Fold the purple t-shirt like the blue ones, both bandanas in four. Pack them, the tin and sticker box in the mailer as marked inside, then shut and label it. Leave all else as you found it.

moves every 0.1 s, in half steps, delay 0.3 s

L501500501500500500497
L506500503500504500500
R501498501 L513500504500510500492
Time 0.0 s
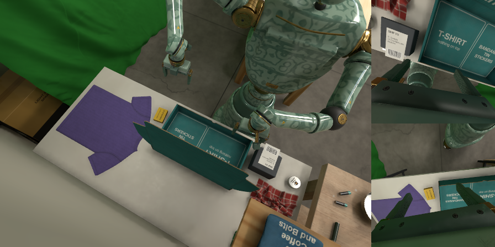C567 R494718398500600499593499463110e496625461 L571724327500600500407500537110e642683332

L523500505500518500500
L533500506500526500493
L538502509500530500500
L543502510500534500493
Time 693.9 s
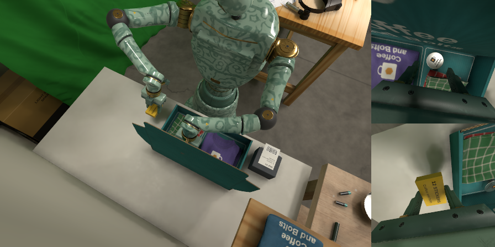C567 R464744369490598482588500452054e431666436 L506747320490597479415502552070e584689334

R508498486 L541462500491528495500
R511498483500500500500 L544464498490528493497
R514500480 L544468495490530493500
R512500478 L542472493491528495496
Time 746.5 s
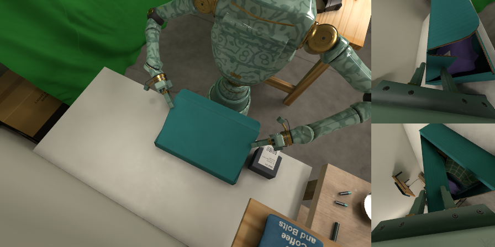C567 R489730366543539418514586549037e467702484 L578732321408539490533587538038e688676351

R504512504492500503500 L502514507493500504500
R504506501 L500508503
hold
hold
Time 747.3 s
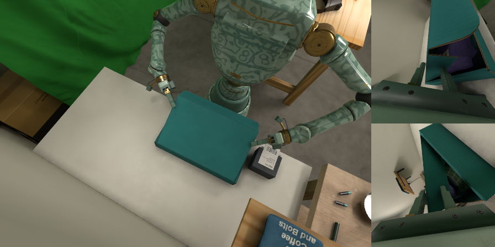C567 R490735369541535416509591541037e472706487 L579736322407534487529591530038e689684357

R500500500507492513500 L507480493508490486500
R500500500506494511500 L506482497508492488500
R500500500504494510500 L503484500507492490500
R500500500506496508500 L503484500504492490500
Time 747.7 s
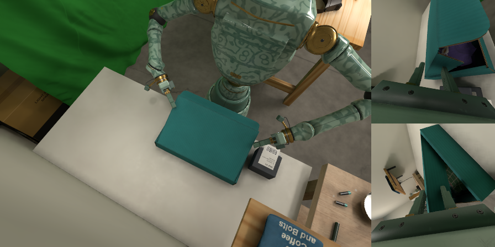C567 R490734368542545421495588547037e467702484 L581733320412544483536586537042e689675353

R500500500506496508500 L501482501505494489500
R501500499504494510500 L501478501507494487503
R501498499504494510500 L504476496505490489500e488454489
R500498500506494508500 L506476497507490487500e497466497
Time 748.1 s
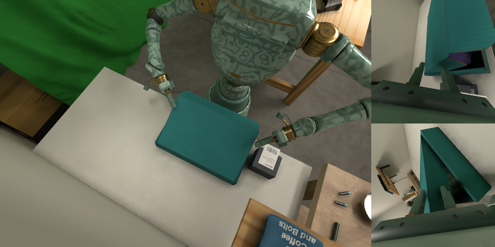C567 R490734368541552425486585551037e464700482 L582729320418553480541580543042e687660347

L504474504508490483500e499470499
L503472508511488477504e494472494
L498472514512486476500e486470492
L492472517512486478500e478468485
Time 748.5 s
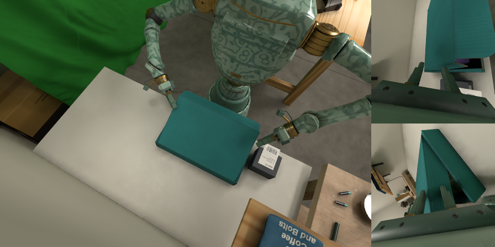C567 R490734368541557429479582553037e463698480 L583723320425562476545574550045e685652346

L485474519512484478500e463470475
L479478525512484478505e454474470
L477484527511486477500e441472466
L475490529511486477500e437472465
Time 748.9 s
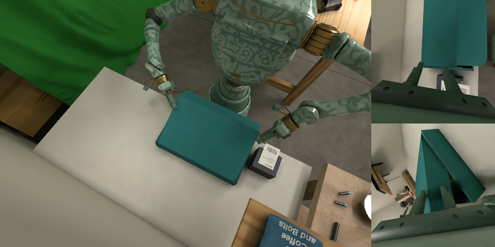C567 R490734368541557429479582553037e463698480 L583718322438575475551562560049e683647344

L474496530509486479500e428476465
L472500532511486480503e426480468
L468502536509488481500e413474472
L466504539509488481500
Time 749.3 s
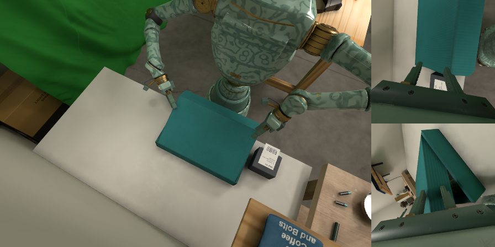C567 R490734368541557429479582553037e463699480 L577715329455586476553547571054e671641337

L460502539509488481500
L460502539508488483503
L463504539508490483500
L463504539510490484500
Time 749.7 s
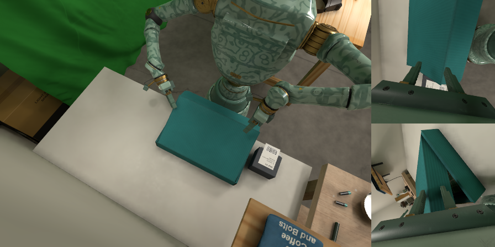C567 R490734368541557429479582553037e463699480 L570716337471593478551534579057e652635331

L464508538507492487500
L467514535505494491500
L468522533504494493500
L470524529504496493500
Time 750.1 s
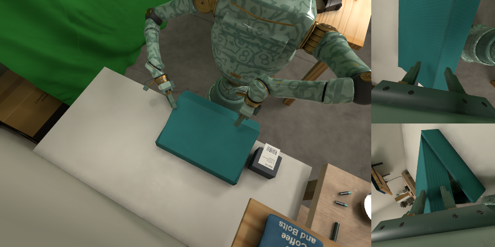C567 R490734368541557429479582553037e463699480 L561717345485597482548523585060e631628330

L475520523503498494500
L485514516503498497500
L495508509
hold
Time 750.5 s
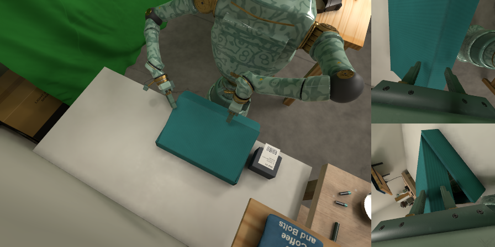C567 R490734368541557429479582553037e463699480 L555722352492598485546517587060e616629332

hold
hold
hold
hold
hold
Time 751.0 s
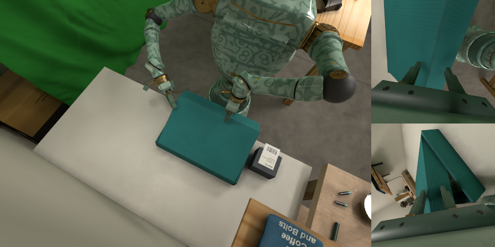C567 R490734368541557429479582553037e463699480 L553723353493599486545516588060e612630332

R503500500
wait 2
R501500501
L500500500
L501508501
L502516504497500500500
L503520506
L504520504499500501500
L503520503499500501500
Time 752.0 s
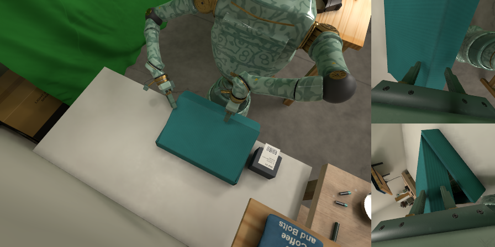C567 R490734368541557429479582553037e463699480 L553725353493599485545516588060e611631332

R500498500500500503503 L503520503
R494496506502498504500 L502512504499500501500
R488492510504496507500 L501504501
R480486512507494515500
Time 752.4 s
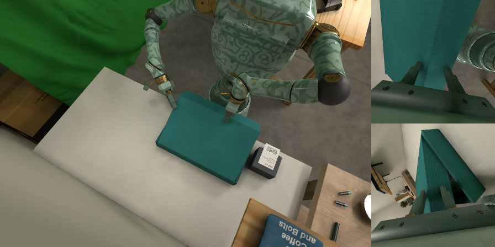C567 R490734368541557429479582553037e463699480 L554729354492598484545518587060e610634332

R478484509508490521507
R482482499510488524500
R486480489510488524506
R485478478509490525500
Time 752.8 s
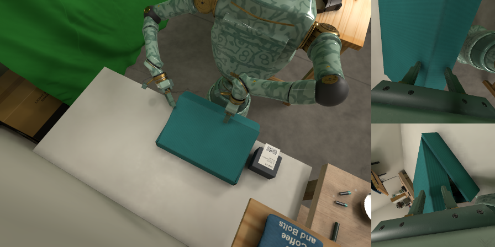C567 R488733370539562432472579555040e461695480 L554730354491598483545519587060e609635332

R484480471512490525506
R481482465512488525500
R482486461510488524507
R486494459510490524500
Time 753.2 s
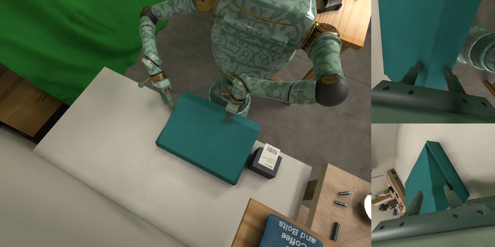C567 R484729368532573440453568557053e458693473 L554730354491598483545519587060e609635332

R491500458510490524508
R500504453509490522500
R509508445509490522507
R516510440509490522500
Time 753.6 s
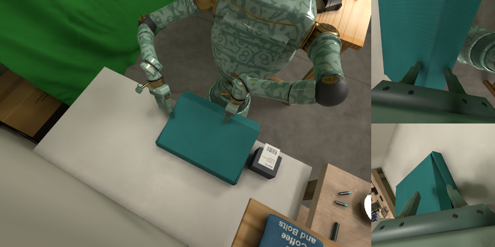C567 R480726358521584450435550557074e457693454 L554730354491598483545519587060e609635332

R518510437509492522508
R523512436508492521500
R524512437508490521507
R521514440508490521500
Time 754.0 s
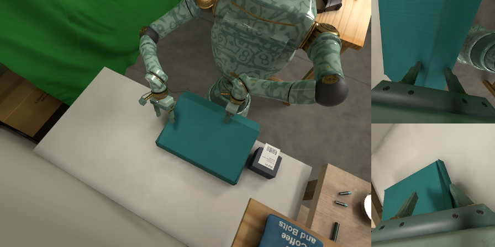C567 R481728347511590457425536555081e460694441 L554730354491598483545519587060e609635332

R517516442506492520504
R517518439505494515500
R517520436505496513504
R517526436503496511500
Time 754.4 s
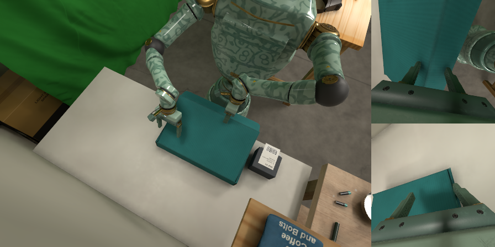C567 R486731332498593464416518551100e471693419 L554730354491598483545519587060e609635332

R517528439502496510504
R517534447503496508500
R516538457503496508500
R513542471502496507500
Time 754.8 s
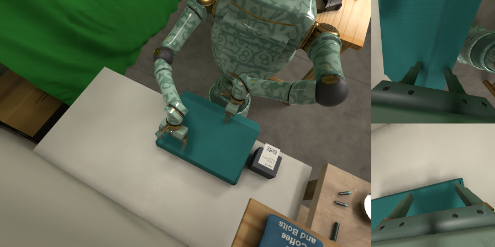C567 R490737318490594468413507548108e483690405 L554730354491598483545519587060e609635332

R512546484500498506500
R511554494
R511556500
R506546503
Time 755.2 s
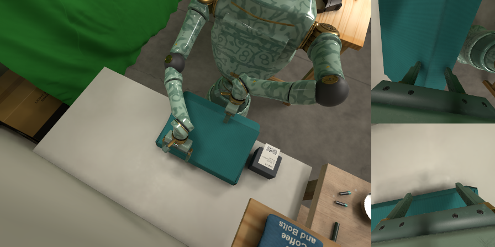C567 R493745309485594470411500546108e494689397 L554730354491598483545519587060e609635332

R504532504
R502518504
R501504501500498500500
hold
